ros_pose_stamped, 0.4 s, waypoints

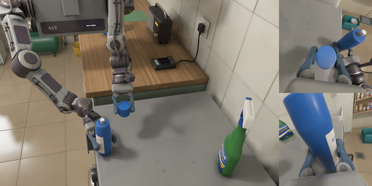R 545 58 55, 94 31 -14, 32 -95 0, 51. L 474 141 132, 74 -5 -67, -7 -100 0, 42. Camera 1079 21 716, -74 21 -63, 24 97 4
right_pose: {position: {x: 0.5453, y: 0.0581, z: 0.0548}, orientation: {x: -0.745, y: -0.120, z: -0.647, w: 0.106}}
right_gripper: {position: 0.0514}
left_pose: {position: {x: 0.4736, y: 0.1408, z: 0.1321}, orientation: {x: 0.914, y: -0.033, z: 0.403, w: 0.015}}
left_gripper: {position: 0.0416}

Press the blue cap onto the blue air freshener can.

right_pose: {position: {x: 0.5450, y: 0.0582, z: 0.0548}, orientation: {x: -0.745, y: -0.120, z: -0.648, w: 0.106}}
right_gripper: {position: 0.0420}
left_pose: {position: {x: 0.4769, y: 0.0688, z: 0.2014}, orientation: {x: 0.911, y: -0.088, z: 0.401, w: 0.039}}
left_gripper: {position: 0.0354}
